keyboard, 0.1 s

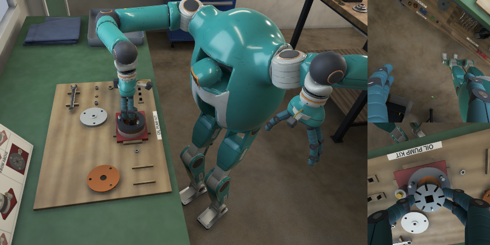R -144 704 776, 0 100 0, 3 0 -100, 47, tips 0 -32 145, 12 32 146, -12 32 146. L 332 557 521, -1 100 -1, -65 0 76, 126, tips 0 75 145, 12 -74 147, -12 -74 147. Base. Camera 822, 5 69 72, 100 -7 0

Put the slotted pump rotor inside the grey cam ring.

R> w1 x15
